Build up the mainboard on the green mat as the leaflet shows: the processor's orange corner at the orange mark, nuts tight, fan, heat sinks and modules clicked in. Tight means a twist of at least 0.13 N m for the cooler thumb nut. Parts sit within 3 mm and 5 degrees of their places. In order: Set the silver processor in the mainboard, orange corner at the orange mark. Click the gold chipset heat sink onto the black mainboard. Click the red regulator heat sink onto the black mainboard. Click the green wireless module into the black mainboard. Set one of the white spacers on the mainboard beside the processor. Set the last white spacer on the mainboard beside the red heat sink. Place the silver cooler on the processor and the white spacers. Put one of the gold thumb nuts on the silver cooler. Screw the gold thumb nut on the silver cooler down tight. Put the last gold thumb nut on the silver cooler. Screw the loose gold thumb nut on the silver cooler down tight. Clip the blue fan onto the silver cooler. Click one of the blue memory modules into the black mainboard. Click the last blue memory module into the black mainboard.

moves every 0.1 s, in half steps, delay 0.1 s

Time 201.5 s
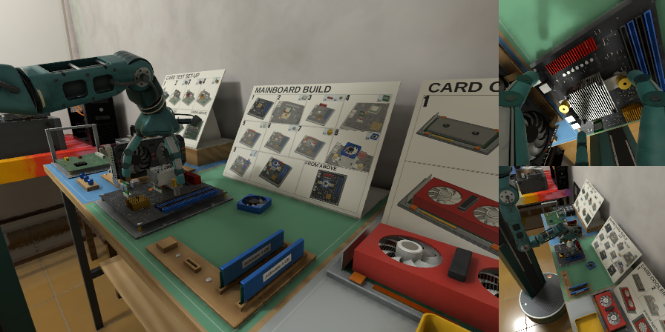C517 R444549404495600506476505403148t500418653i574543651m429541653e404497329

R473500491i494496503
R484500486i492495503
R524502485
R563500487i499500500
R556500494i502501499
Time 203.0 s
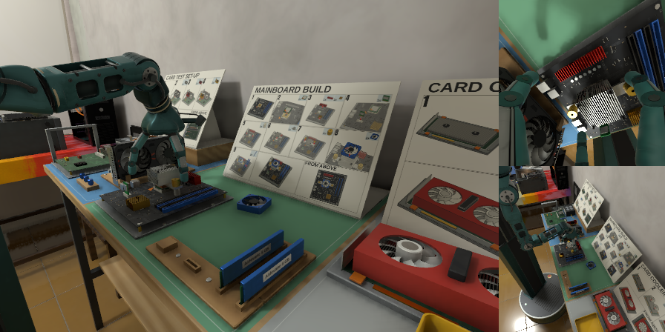C517 R446550408494600506475504403146t500418653i570541652m429541653e407497334

R493500473
R489502473
R479502478
R475500489i497498502
R471500495
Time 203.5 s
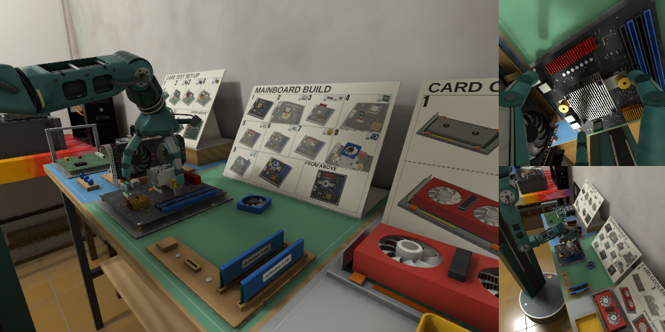C517 R444550403495600506475505403148t500418653i574543651m429541653e404497329

R473500491i493496503
R484500484i491495504
R526500483i495497502
R562500495i500500499
R548500535i502501499
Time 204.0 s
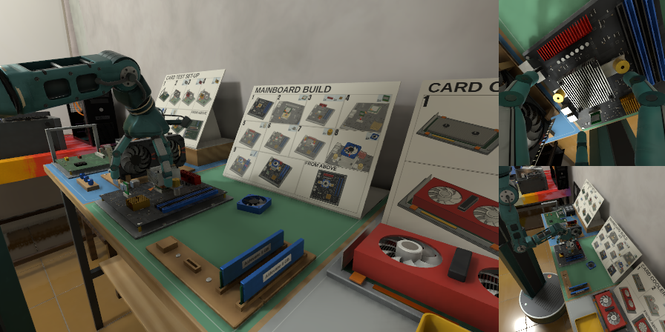C517 R441550400495600506475504403145t500418653i568539654m429541653e401496326

R512500565
R487500546
R484498504
R489498477
R493498473
